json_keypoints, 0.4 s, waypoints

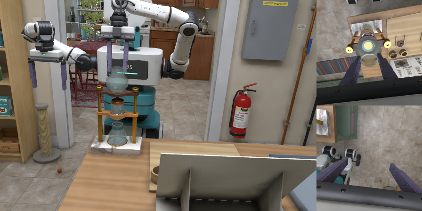R 280 -340 232, 0 0 -100, 0 -100 0, 128. L 390 0 359, 25 2 -97, -5 100 1, 49. Base. Camera 1418 216 608, -93 -4 -36, -6 100 5
{"right": {"points": [279.6, -340.4, 352.1, 279.7, -266.4, 232.1, 279.5, -414.4, 232.1]}, "left": {"points": [359.6, -2.7, 475.1, 388.3, 34.4, 359.4, 391.8, -34.9, 358.8]}, "base": [0.0, 0.0, 0.000]}

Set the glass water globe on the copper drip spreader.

{"right": {"points": [279.5, -340.5, 352.1, 279.5, -266.5, 232.1, 279.4, -414.5, 232.2]}, "left": {"points": [359.3, -2.3, 475.8, 387.6, 45.0, 360.0, 392.1, -45.3, 359.5]}}
